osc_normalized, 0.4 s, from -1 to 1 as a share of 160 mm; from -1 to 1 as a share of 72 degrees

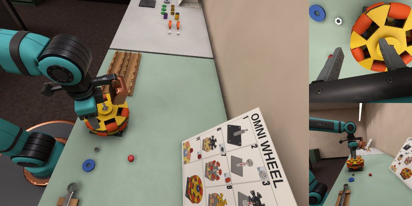R 412 11 138, 0 0 -100, -33 95 0, 64. Camera 590 -260 581, 3 60 -80, 100 2 5

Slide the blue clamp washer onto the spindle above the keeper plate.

[-0.041, -0.183, -0.025, -0.004, 0.002, -0.233, -0.10]
